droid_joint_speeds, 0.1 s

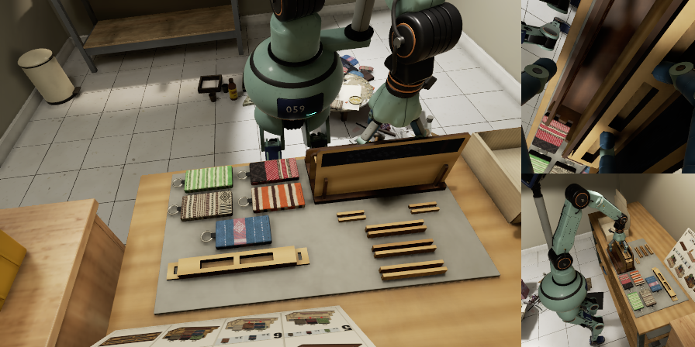R joints -16 19 114 -1 46 17, 380 120 121, -11 -1 -99, 99 0 -11, 101, tips 0 -63 147, 48 27 146, -50 27 146. Torso joints 285. Base. Camera 845 -143 612, -65 -1 -76, 9 99 -8

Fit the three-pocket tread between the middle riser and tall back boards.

[0.02, 0.02, 0.00, 0.00, -0.03, -0.02, 0.40, 0.000, 0.000, 0.000, 0.000, 0.000, 0.000, 0.000, 0.000, 0.000, 0.000, 0.000, 0.000, 0.00]
